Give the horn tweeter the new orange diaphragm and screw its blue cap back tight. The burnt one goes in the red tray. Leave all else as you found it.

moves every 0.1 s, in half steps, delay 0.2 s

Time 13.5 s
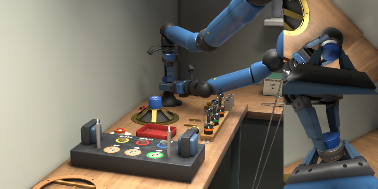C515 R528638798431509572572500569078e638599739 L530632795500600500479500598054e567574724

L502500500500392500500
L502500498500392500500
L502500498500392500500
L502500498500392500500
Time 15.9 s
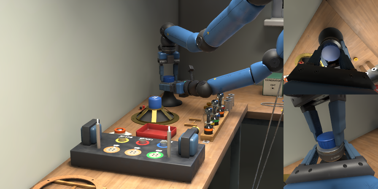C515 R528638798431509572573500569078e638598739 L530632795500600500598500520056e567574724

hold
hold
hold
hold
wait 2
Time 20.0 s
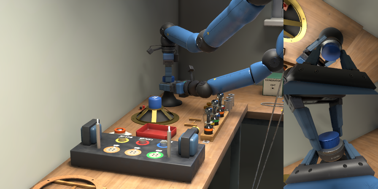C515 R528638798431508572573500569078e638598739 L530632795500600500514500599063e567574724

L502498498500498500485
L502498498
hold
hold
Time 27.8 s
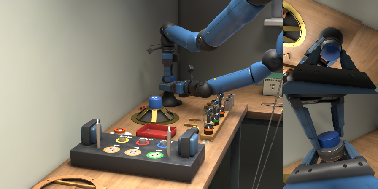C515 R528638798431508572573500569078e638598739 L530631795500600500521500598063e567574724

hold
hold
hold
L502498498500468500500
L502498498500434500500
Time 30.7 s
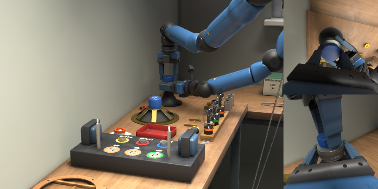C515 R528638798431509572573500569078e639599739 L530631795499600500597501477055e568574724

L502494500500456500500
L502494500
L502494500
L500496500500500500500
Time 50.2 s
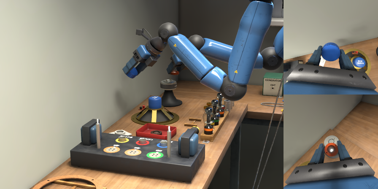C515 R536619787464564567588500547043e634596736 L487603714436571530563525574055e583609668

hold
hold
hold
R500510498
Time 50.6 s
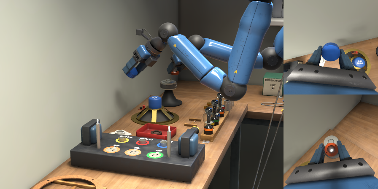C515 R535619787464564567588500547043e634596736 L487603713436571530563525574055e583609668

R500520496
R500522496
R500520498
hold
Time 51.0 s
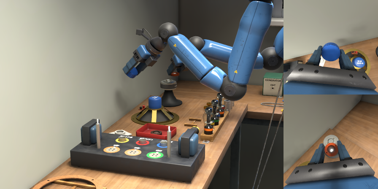C515 R535621786464564567588500547043e635596735 L487603714436571530563525574055e583609668

hold
R502500500
hold
hold
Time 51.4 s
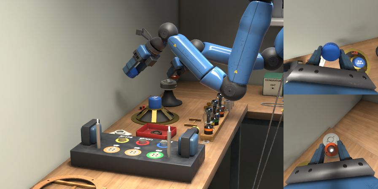C515 R535624786464564567588500547043e635596735 L487603714436571530563525574055e583609668

hold
R491502515
R481502532
R474504545
R475506549
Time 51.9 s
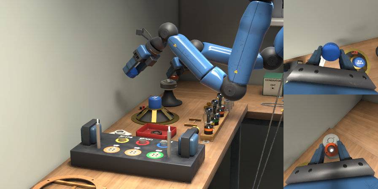C515 R534624788464564568588500547043e634596736 L487603713436571530563525574055e583609668

R481510536
R490514517
R498514504
R500510500
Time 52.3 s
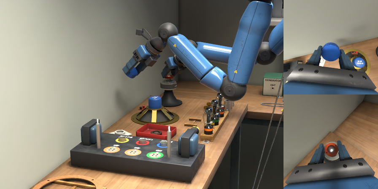C515 R529626797464565567588500547043e629591740 L487603714436571530563525574055e583609668

R502510500
R500508500
R500506500
hold
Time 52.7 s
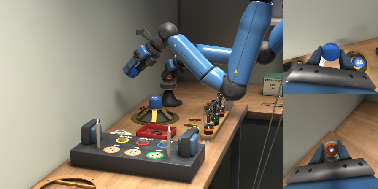C515 R529629797464564567588500547043e628591741 L487603713436571530563525574055e583609668

hold
R500500498500500500540
R500500500500500500540
R500500500500500500540
R500500500500500500540
R500498500500500500536
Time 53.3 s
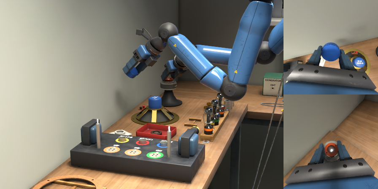C515 R529629797464564568588500547044e628591741 L487603713436571530563525574055e583609668

hold
hold
hold
L502500502
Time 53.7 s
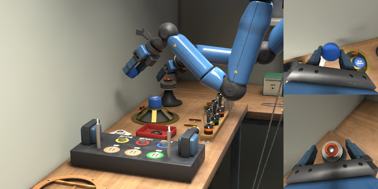C515 R529629797464564568588500547094e628591741 L487603714436571530563525574055e583609668

R500502500504498504500 L507502513498502498500
R500506500509494507500 L515506527493504495500
R500510502515492509500 L524512546489506491500
R500512502519490512500 L534516563485510487500
R498514502523488514500 L541520576482512484500
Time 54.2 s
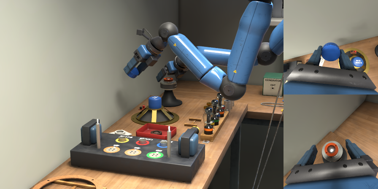C515 R529630797461561569587500549094e630592740 L489604716438573529564526572055e582609669

R498514502526488516500 L546524586480514482500
R498514502524488516500 L549524590480514482500
R498514500524488518500 L549524592482514482500
R500514500524488518500 L549522592482516482500
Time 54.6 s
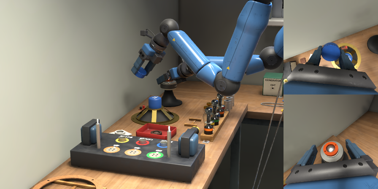C515 R528633798449544574583500556094e636596738 L497608733449583524573527563055e578606678

R500514498524486518500 L549522590484516479500
R500514500522488518500 L549522590484516479500
R500512500518490516500 L551522590484518479500
R498506498513492513500 L551522590486518479500
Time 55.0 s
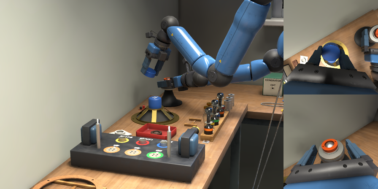C515 R528636798438523575577500564094e639599738 L508614753464592516583523550055e574601692

R500504498509494507500 L549522590488516479500
R500500498504496504500 L549520590488516479500
R500498500502500502500 L549518588488518479500
L544516578490516481500
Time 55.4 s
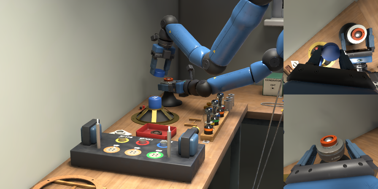C515 R528638798431510572573500569094e638598739 L519619774481598508592514537055e571592707

L534514565493512485500
L525510548497508488500
L517506531499506492500
L509502513500504496500
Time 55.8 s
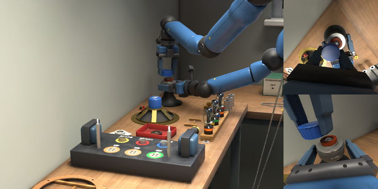C515 R528638798431509572573500569094e638598739 L528623791496600501597503525055e568578721

hold
hold
hold
hold
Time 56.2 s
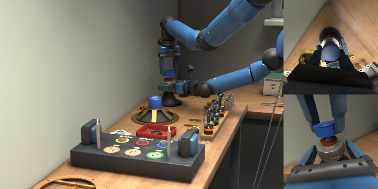C515 R528638798431509572573500569094e638598739 L531624795500600500598500522055e567573725

hold
L498500500
L498500502
hold
hold
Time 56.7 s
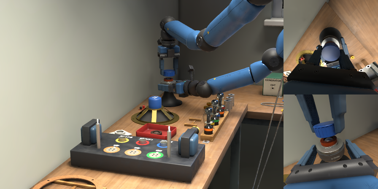C515 R528638798431509572573500569094e638598739 L530624795500600500598500522055e567573725

hold
R500500500500500500460 L502510498
R500500500500500500460 L500520496
R500500500500500500460 L500524496
L500522498
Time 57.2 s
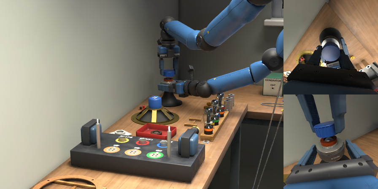C515 R528638798431509572573500569094e638598739 L530625796500600500598500522055e567573725

R502498498 L500518500
R502498498500500500460 L500512500
R500498500500500500490
R500498500500500500490
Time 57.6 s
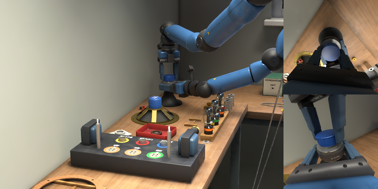C515 R528638798431509572573500569078e638598739 L530631795500600500598500522055e567574724

R500498500500500500490 L500500502
hold
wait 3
L500500500500518500500
L500500500500542500500
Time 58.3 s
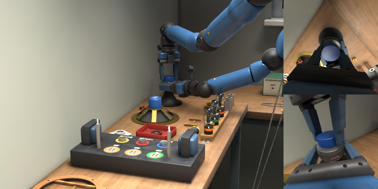C515 R528638798431509572572500569078e638598739 L530631795500600500598500522055e568574724

L500500500500572500500
L500500502500598500500
L502500502500606500500
L502500500500608500500
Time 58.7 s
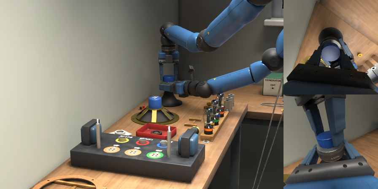C515 R528638798431509572572500569078e638598739 L530631795500600500600500490055e568574724

L502500500500610500500
L502500500500610500500
L502500500500608500500
L502500500500608500500
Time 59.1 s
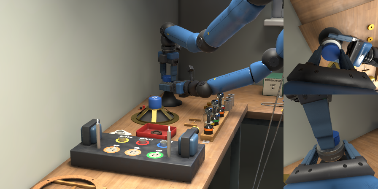C515 R528638798431509572573500569078e638598739 L530631795500600500560500420055e568574724

L502500500500608498500
L502500500500608500500
L502500500500608500500
L502500500500608500500
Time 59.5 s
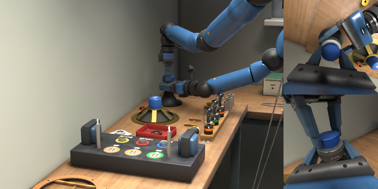C515 R528638798431509572573500569078e638598739 L530631795500600500482500402055e567574724

L502500498500610500500
L502500498500610500500
L502500498500608500500
L502500498500608500500
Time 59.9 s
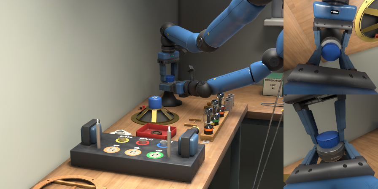C515 R528638798431509572573500569078e638598739 L530631795500600501415500447055e568574724

L502500498500608500500
L502500498498608500500
L502500498500608500500
L500500498500608500500
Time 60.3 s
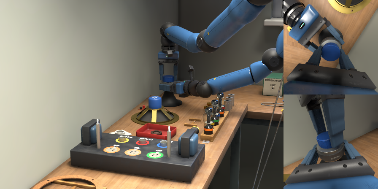C515 R528638798431509572572500569078e638598739 L530631795500600501404500527055e568574724

L500500498500608500500
L500500498500608500500
L500500500500610500500
L500500500500610500500
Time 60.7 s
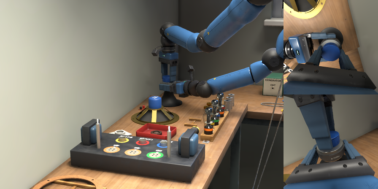C515 R528638798431509572572500569078e638598739 L530631795500600500455500589055e568574724

L500500500500608500500
L500500500500604500500
L500500500500582500500
L500500500500554500510
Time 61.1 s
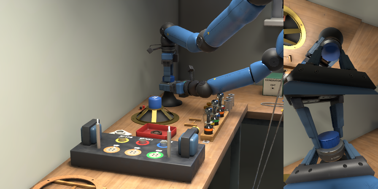C515 R528638798431509572572500569078e638598739 L530631795500600500536500593055e567574724

L500500500500528500508
hold
hold
hold
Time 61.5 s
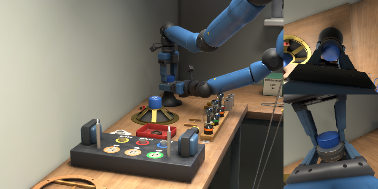C515 R528638798431509572572500569078e638598739 L530631795500600500573500568055e568574724

hold
hold
hold
L502498500
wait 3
L502498498500488500500
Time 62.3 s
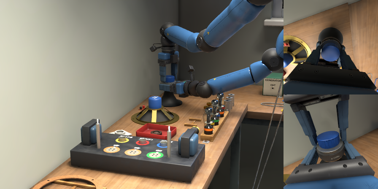C515 R528638798431508572572500569078e638598739 L530631795500600500573500568063e568574724

L502498498500472500500
L500500498500440500500
L500500500500408500500
L502498500500394500500
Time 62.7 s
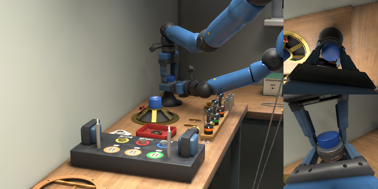C515 R528638798431508572572500569078e638598739 L530631795500600500561500579063e568574724

L502498500500392500500
L502500498500392500500
L500498498500392500500
L500498500500392500500
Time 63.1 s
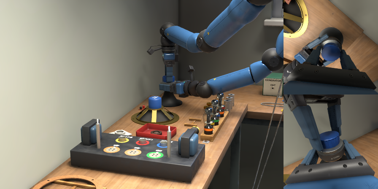C515 R528638798431508572572500569078e638598739 L530631795500600500486500599063e568574724

L500498500498392500500
L502500500498392500500
L502498500500392500500
L502498498500390500500
